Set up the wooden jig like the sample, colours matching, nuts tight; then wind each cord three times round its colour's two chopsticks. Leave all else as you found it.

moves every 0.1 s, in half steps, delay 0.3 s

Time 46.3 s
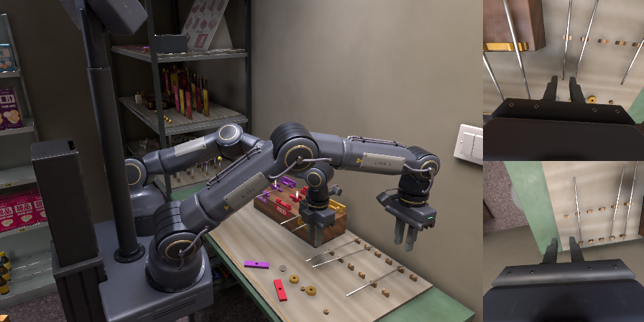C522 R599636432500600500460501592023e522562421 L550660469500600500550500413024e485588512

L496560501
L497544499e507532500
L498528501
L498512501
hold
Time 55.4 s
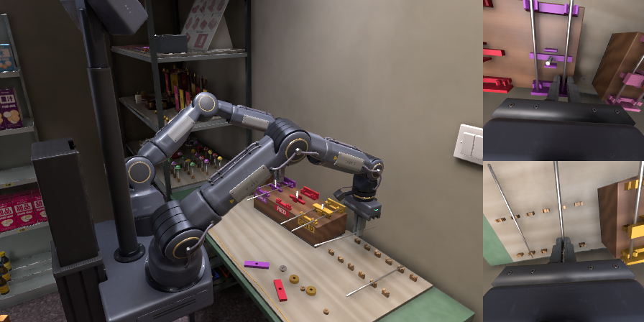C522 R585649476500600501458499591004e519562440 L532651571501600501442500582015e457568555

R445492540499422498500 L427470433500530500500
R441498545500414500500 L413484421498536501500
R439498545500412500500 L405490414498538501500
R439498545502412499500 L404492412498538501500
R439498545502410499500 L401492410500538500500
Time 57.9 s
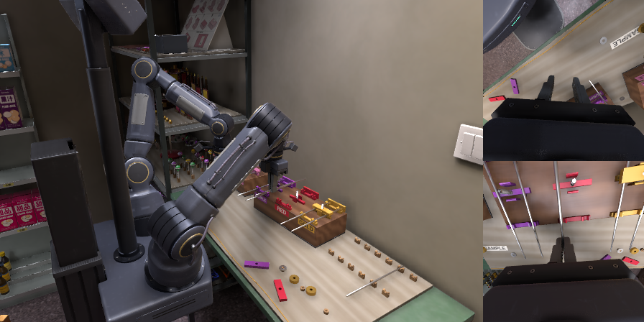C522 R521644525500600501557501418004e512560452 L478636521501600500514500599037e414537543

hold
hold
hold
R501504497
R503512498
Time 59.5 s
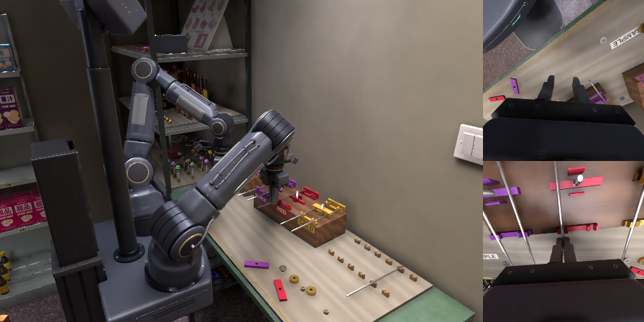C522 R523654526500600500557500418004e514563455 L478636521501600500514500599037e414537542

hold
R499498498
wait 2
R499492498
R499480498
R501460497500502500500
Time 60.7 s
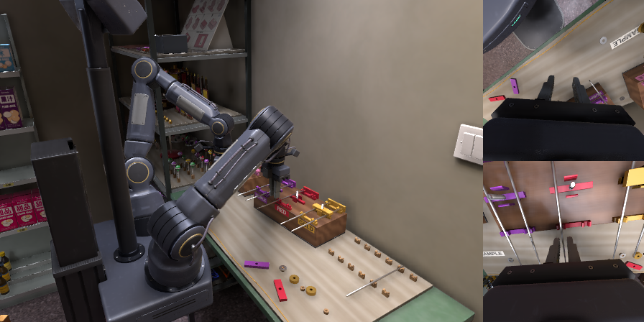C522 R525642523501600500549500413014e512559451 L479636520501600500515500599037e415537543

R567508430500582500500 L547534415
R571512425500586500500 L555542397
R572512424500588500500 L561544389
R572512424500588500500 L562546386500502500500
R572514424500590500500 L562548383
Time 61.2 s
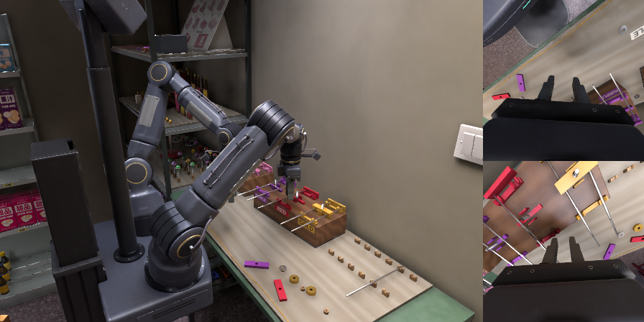C522 R539642510501600500493500400023e512555441 L488643504500600500515500599037e434541541

R573512426500590500500 L562548386
R573512426500590500500 L557544394
R573512426499590498500 L552540404e573552433
R572512427499588498500 L540536429
R570512428500588500500 L525536458
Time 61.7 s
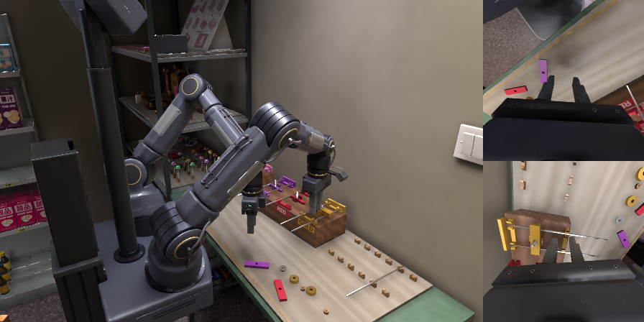C522 R561646488500600500419500442023e514554434 L506656473500600501515499599037e461552523

R570512428500588500500 L511534481
R570512428500590500500 L503526493
R570510428500590500500 L497514499
R570510428500588500500 L497504502
R568510429497584499500 L497500502
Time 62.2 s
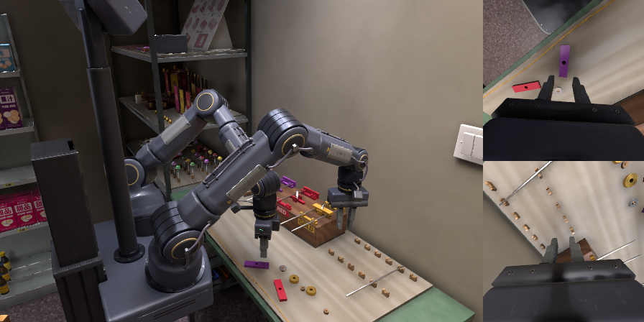C522 R578649471500600500401500510023e518558431 L511665464500600500515500599037e471560514

R568512432497582499500
R557510441499572498500
R545506452499558498500
R531510468502540499500
R517522482500524500500
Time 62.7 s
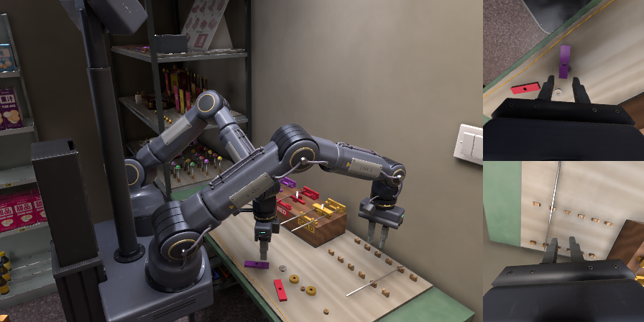C522 R597653453499600499437500577023e526568430 L511665464500600500515500599037e471561514

R506528491500512500500
R499524498
R497514499
R497506502
hold
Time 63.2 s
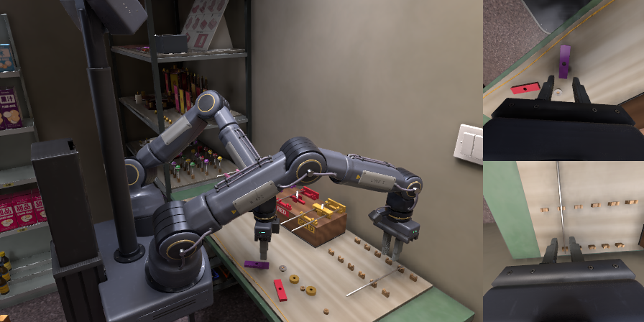C522 R601658449499600500450500587023e529574430 L511665464500600500515500599037e471561514

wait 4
R497496502 L497500502
hold
hold
hold
R496498501 L498508501
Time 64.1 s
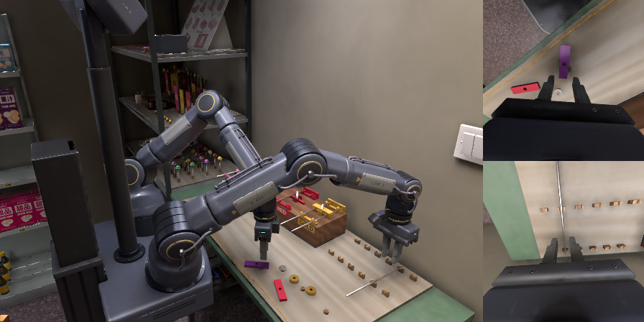C522 R601659449499600500450500586023e529574430 L510665464500600500515500599037e471561514

L500518500500498500500
L500532500
L500540500500498500500
L498540501
L497532499
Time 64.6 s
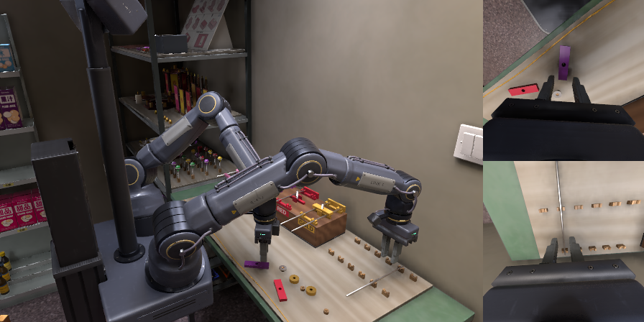C522 R600659449499600500450500586023e529574430 L511669464500600500514500599037e472562513

L498518501
L498510501
hold
hold
hold
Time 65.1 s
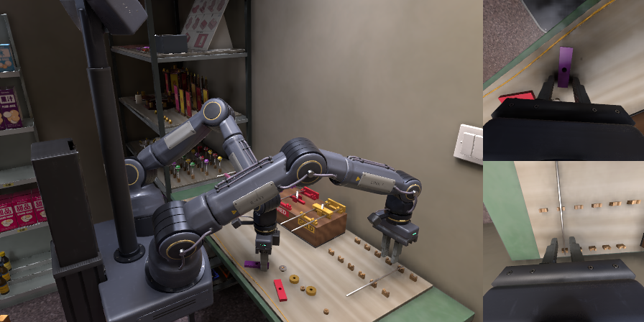C522 R600659449499600500450500586023e529574430 L511677465500600500514500599037e475566511

L498498501500500500464
hold
hold
hold
hold
hold
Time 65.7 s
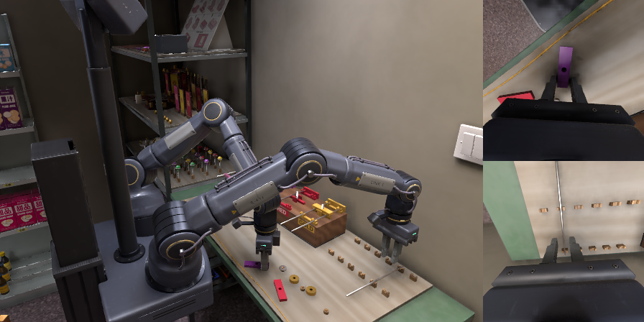C522 R600659449499600500450500586023e529574430 L511677465500600500514500599021e475566511

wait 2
L497484499
L497468502
L497440509500502500500
L493422526500506500500
L489418557500514500500
L485430591498522501500e451464587
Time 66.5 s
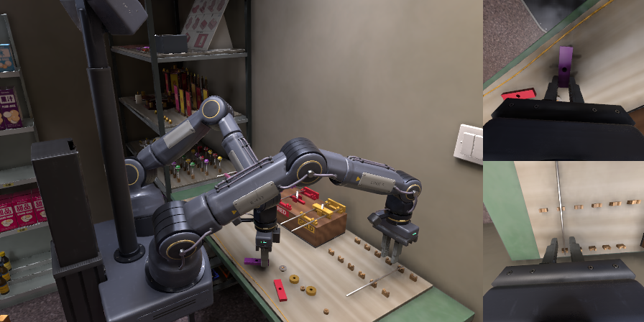C522 R600659449499600500450500586023e529574430 L511671465500600500514500599020e472563513

L484444618498530501500e447474602
L488456627500532500500e445482598
L497460631500534500500
L510464632500534500500
L526466636500536500500
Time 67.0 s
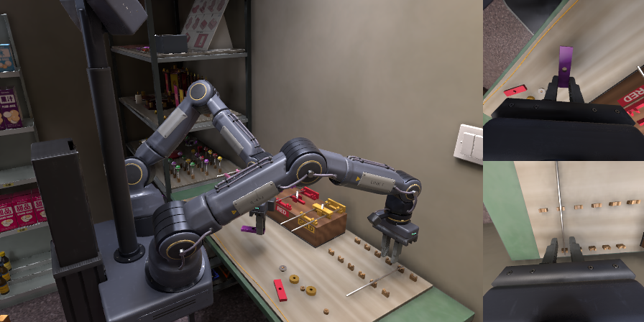C522 R600659449499600500450500586023e529574430 L508653491500600499537501593020e459554534

L540470631502534499500
L551470629502534499500
L556472626502534499500
L555474622500534500500
L555476617502534499500
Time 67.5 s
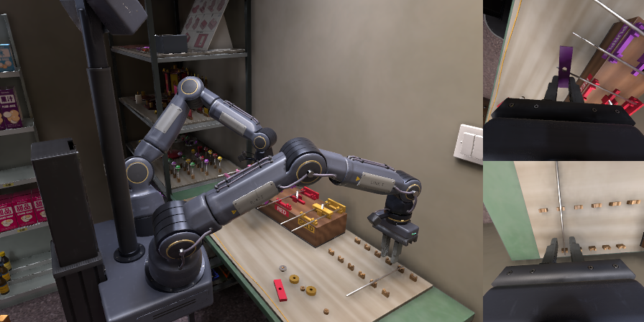C522 R600659449499600500450500586023e529574430 L516646522500600499561501579020e450556551

L548478603502528499500
L536482581502522499500
L523496554502516499500
L512510530502510499500
L505516511e511522510
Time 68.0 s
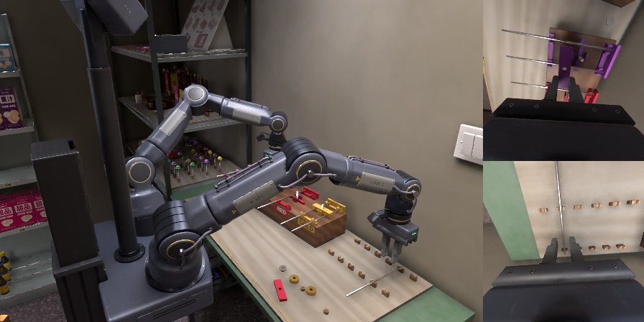C522 R600659449499600500450500586023e529574430 L530640552500600499580501560020e453564557

L501516504e508518509
L498510501
hold
hold
hold
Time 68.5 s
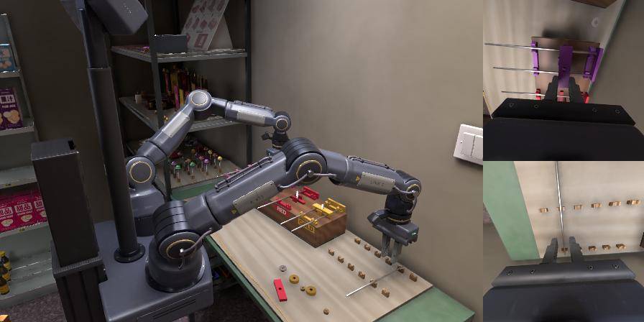C522 R600659449499600500450500586023e529574430 L531643554500600500582500558020e454568559

R498510501 L499500498
R500526500 L499502498500502500500
R502550499501500497500 L501502497
R502562499 L501504497
R499560498 L499506498
R499544498 L497508499500502500500
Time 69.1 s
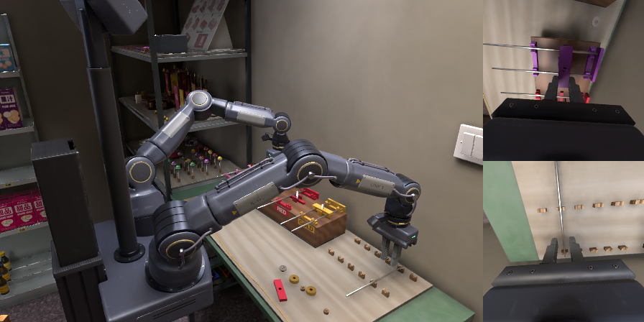C522 R601664449500600500450500586023e530576430 L531644554500600500582500557020e455569559

R498528501 L497512499
R498514501 L497516499
L497522499
R497498499500500500477 L497522499
L497522499
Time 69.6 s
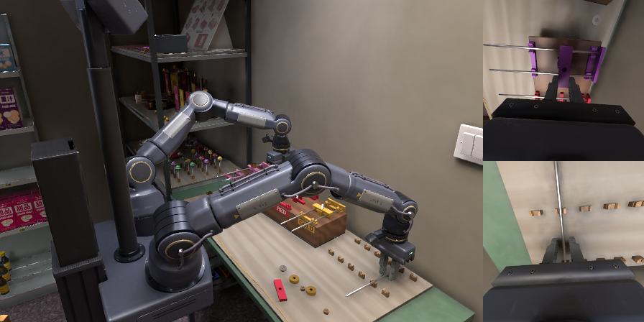C522 R601675449500600500450500586023e533582431 L532647554500600500583500556020e455570560

R497498499 L497518499
L497510499
hold
hold
hold
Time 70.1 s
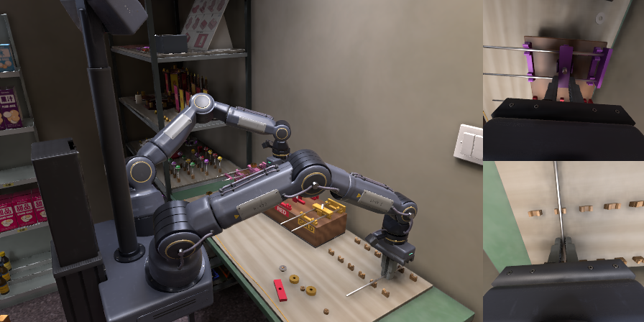C522 R601675449500600500450500586004e533582431 L531652554500600500583500556020e456572560

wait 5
R499500498
hold
hold
hold
R497486499 L499500498500500500510
R497470499
R493442504499494498500 L497498499
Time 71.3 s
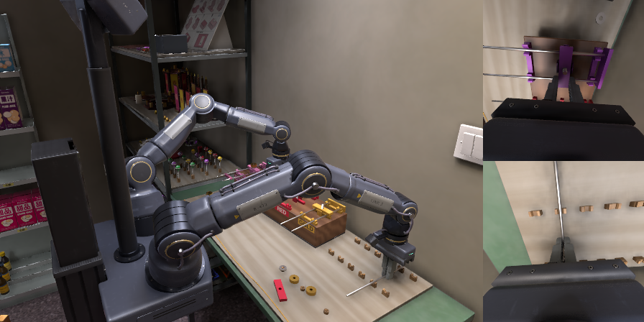C522 R601675449500600500450500587004e533582431 L531652554500600500583500556020e456571560

R488426510500486500500 L497496499
R475428524500470500500 L497484502
R460446533500452500500 L496470501499498498507
R442462550500430500500 L486450500499492498500
R432472556500416500500 L469442501500482500500
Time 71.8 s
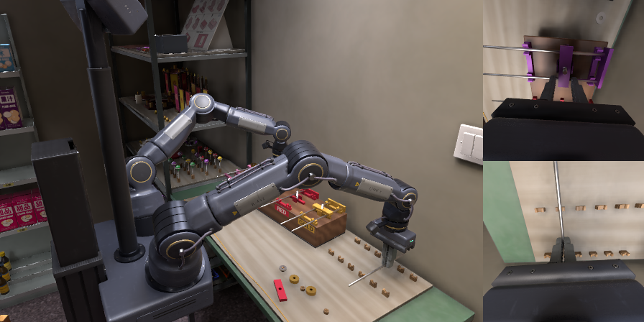C522 R598661452500600500438500578004e529573430 L531650554500600500583500556037e456571560

R428476561501412502500 L446458502500468500500
R427478564501410502500 L423484503500452500500
R427478564500410500500 L395506504500434500500
R427478564500408500500 L375516505500422500500
R429478563500410500500 L365522505498416501500
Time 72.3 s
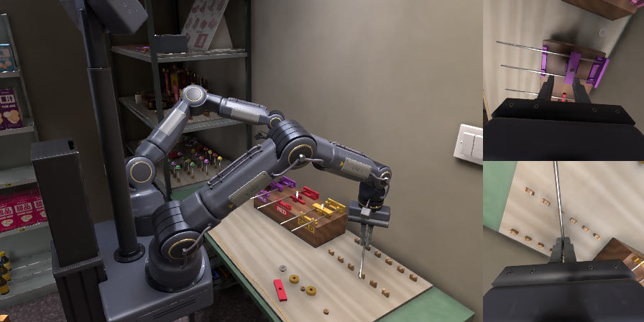C522 R581654467500600501401500514004e521562430 L519641554500600500564500577037e446561560

R427478564501410502500 L363522506498414501500
R429478563503412501500 L363522506500414500500e409452478
R428478561502410499500 L365522505500416500500
R428478561500408500500 L375520503498422501500
R429478563500410500500 L396520501498434501500
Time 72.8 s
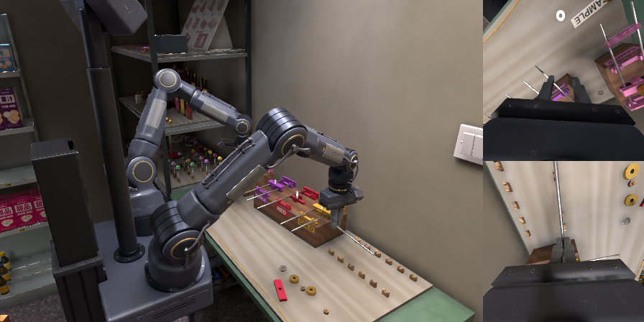C522 R565650482499600501416500445004e516556431 L489647556501600500502500600037e421546556

R431480562500410500500 L425534501500452500500
R431478562500410500500 L452550500501470502500
R429478563500410500500 L474562500499484503500
R428478561500410500500 L490564499
R435482554501418502500 L497548499500500500500
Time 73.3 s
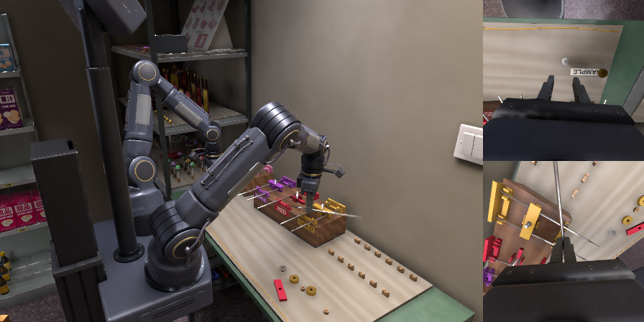C522 R546644498500600500482500402004e514554434 L465655556501600500452500588037e410540551

R441484548501426502500 L501530497
R456494538502444499500 L501512497
R469508525502460499500
R482530512500478500500
R493544504
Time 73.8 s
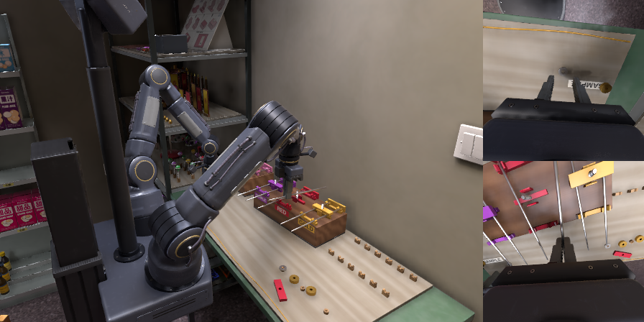C522 R531640512500600500549500413004e513555440 L464666556500600500450500587037e417545556

R497542499
R499526498
R499510498
R501502497
hold
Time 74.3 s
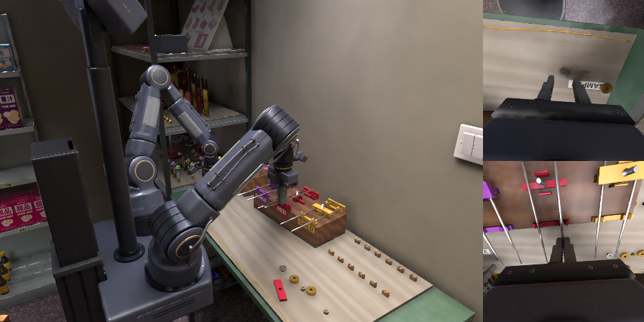C522 R529649514499600500557500418004e515558444 L464666556500600500450500587037e417544556

R501498497500498500500
R499498498
hold
hold
hold
R499500496
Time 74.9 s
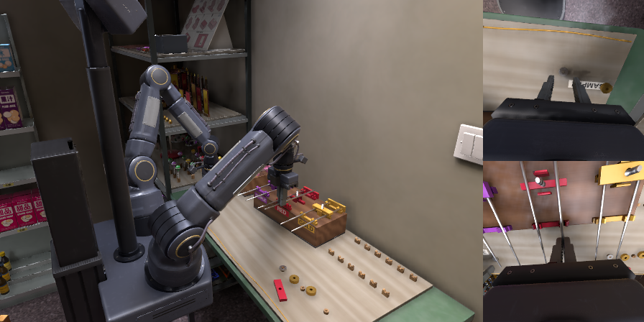C522 R529649514499600500558500418004e516559444 L464666556500600500450500587037e417544556

hold
L501498497
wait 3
R502504499502502499500 L499508498
R503510498 L498520497
R503514498 L498536497
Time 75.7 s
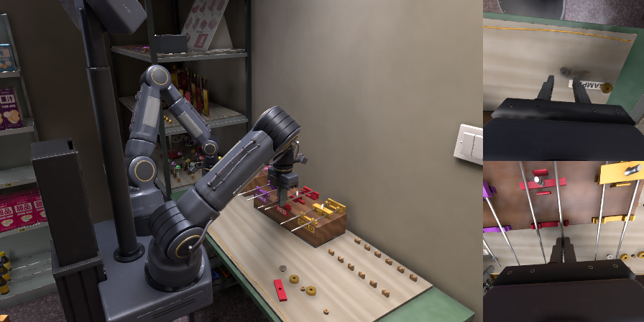C522 R529650514499600500558500418004e516559444 L464666556500600500450500587037e417544556

R502516499 L498544497500502500500
R503514501 L496540498
R503512501 L496532498
R504506502 L499520498
R503502501502500499500 L501510497
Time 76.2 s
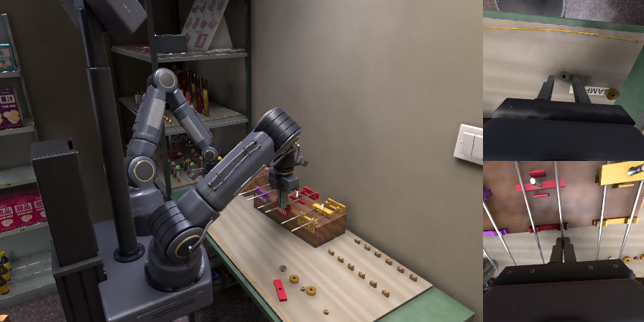C522 R530653514500600500557500418004e517560444 L464675556500600500451500587037e423549559

L499502498
hold
R500498500
L499502498500500500463
hold
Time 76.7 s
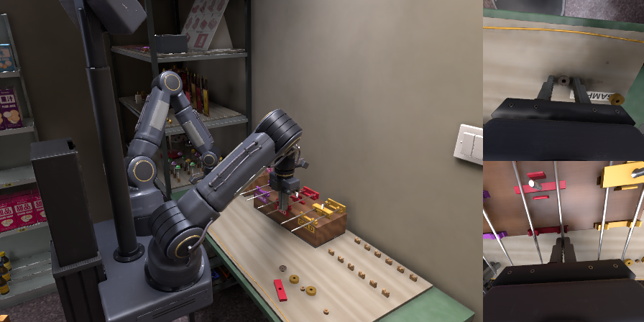C522 R530654515500600501557501418004e517561445 L464677556500600500451500587037e426550560

hold
hold
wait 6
R502498499500500500510 L498488501
L500472500
L509442499
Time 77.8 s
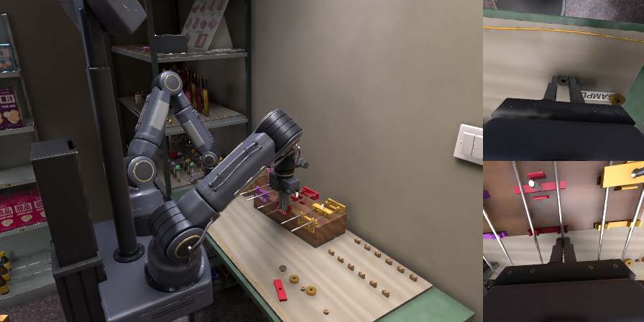C522 R530654515500600501557501418004e517561445 L464677556500600500451500587022e426550560

R500498500 L523420499
R498488497 L556414502
R497476495500504500540 L590424503e509500496
R498470487500518500540 L618438505e542518509
R495476474500534500540 L626448506e563526512
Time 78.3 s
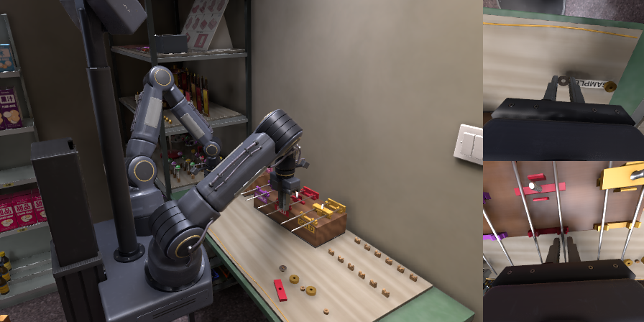C522 R531653515500600501557501418021e517561445 L472661556500600500451500587022e418544556

R493486459500552500540 L628452505e574530507
R489494447500568500538 L632450505e579534504
R490500437500582500500 L630452506502498499500e583540499
R490500433498588501500 L626454506
R490500433498588501500 L606460505
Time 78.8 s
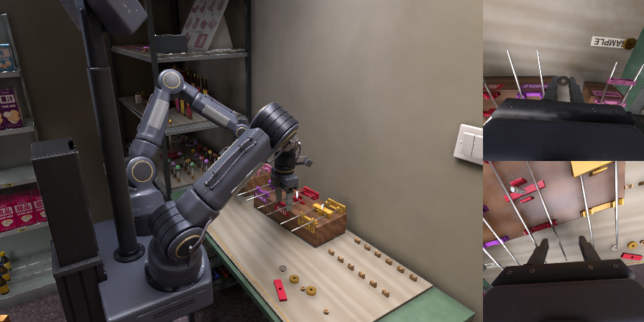C522 R530649507500600501525501403075e513554439 L501649558500600500451500587022e433551557

R489500431498590501500 L586468504
R487500432500590500500 L554488503
R488500434500588500500 L527510501
R488500434500590500500 L510520501
R490500433498590501500 L503518501
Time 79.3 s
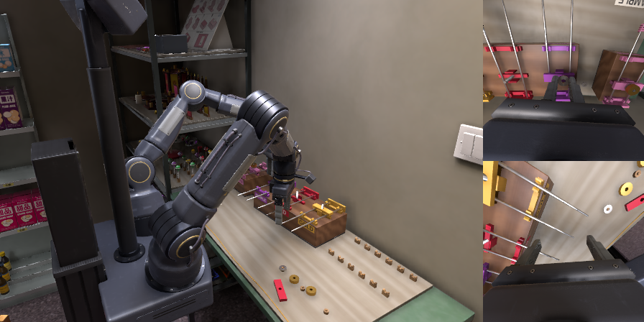C522 R527649490500600500450500414092e505545430 L526641559500600500450500587022e450560555

R490500433498588501500 L498510501
R488500434498590501500
R488500434500590500500
R490500433500590500500
R490500433498588501500
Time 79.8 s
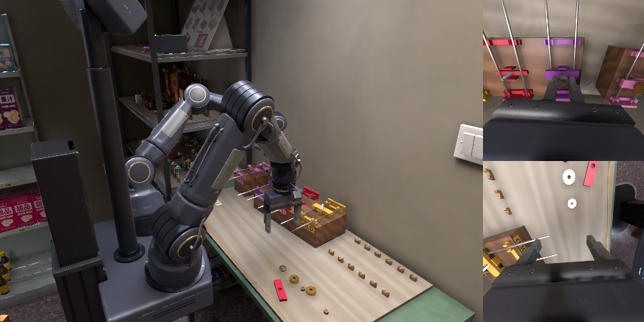C522 R525650474500600500403500475092e496539422 L527644560500600500450500587022e452562555

R489500436498588501500
R488500434500590500500
R488500434500588500500
R489500431498590501500
R490500437498588501500
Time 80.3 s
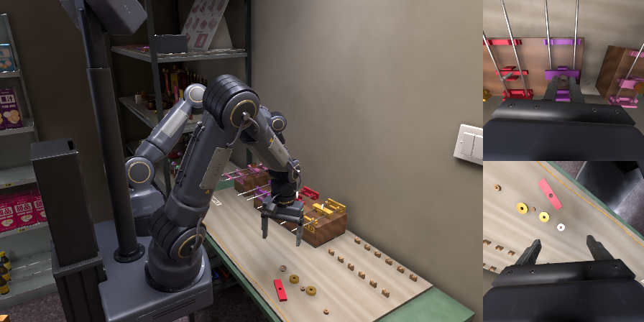C522 R523650457500600500414499552092e488535414 L527644560500600500450500587022e452562555

R490502440500584500500
R491506446499570498500
R494526461497550499500
R495546477498532501500
R497560488500516500500
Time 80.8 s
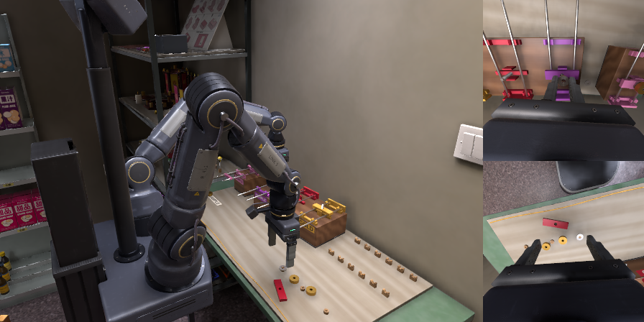C522 R520651441500600501472499596092e481534406 L527644560500600500450500587022e452562555

R498558497
R497544499
R497526499500500500500
R499510498
hold
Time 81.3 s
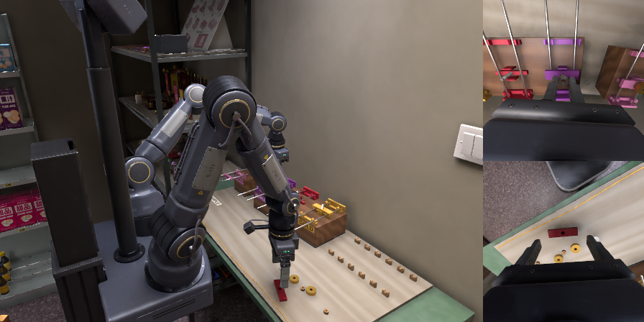C522 R520664438499600500487500599092e490536414 L527644560500600500450500587022e452562555

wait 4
R498498501
hold
R498500501
hold
hold
R499508498 L499500498
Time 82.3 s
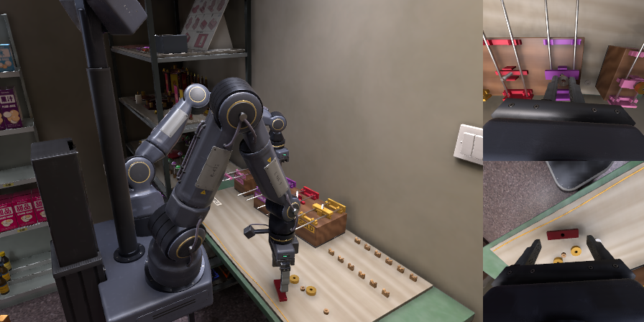C522 R520665438499600500487500599092e492537415 L527644560500600500450500587022e452562555

R499518498 L499502496
R499532498499500498500 L499506496
R501542497 L501508497498502501500
R499542498 L499512498
R499532498 L497518499
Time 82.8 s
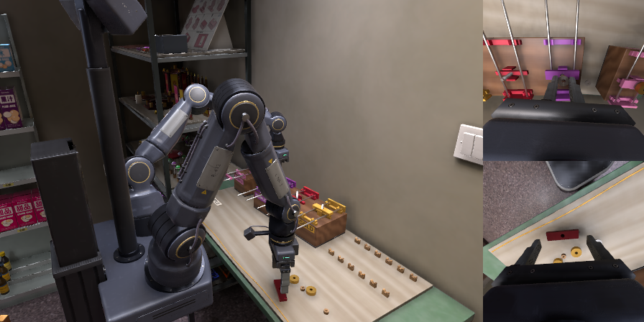C522 R520668438499600500487500599092e495539418 L528645559500600500450500587022e453562555

R497518499 L497520499
R499510498 L497520499
L497512499
hold
hold
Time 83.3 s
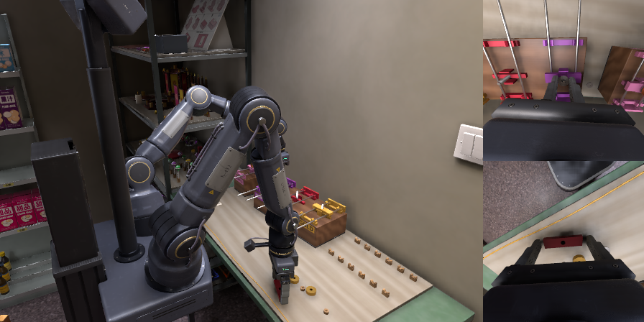C522 R520676438500600500487500599092e502543424 L528649559500600500451500587022e454564556

R498498501500500500460
R498498501500500500460
R497498499500500500460
hold
R499500498502500499460
R500500500502500499490
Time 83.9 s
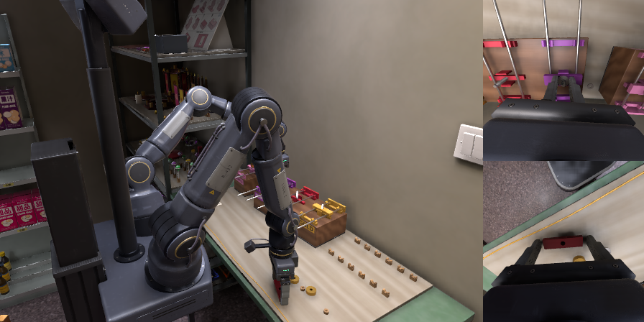C522 R520677438500600500487500599080e502543424 L528650559500600500451500587022e454564556

R498500501500498500490
R498500501500498500490
hold
hold
hold
